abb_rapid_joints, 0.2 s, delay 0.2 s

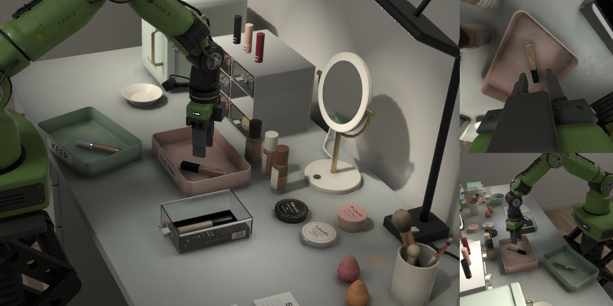R joints -8 55 -13 88 -13 36 52, 489 12 82, 1 0 -100, -69 -72 0, 39. Torso joints 212. Camera -147 -1313 968, 40 75 -52, 90 -44 5
MoveAbsJ [-7.7,54.7,-13.3,88.3,-13.2,36.3,51.6], vmax, fine, tool0;
g_MoveTo 39.4;
Set_torso [212.1];

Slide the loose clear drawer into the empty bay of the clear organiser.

MoveAbsJ [-7.2,47.8,-22.1,103.4,-18.2,27.3,31.3], vmax, fine, tool0;
g_MoveTo 55.9;
Set_torso [211.0];
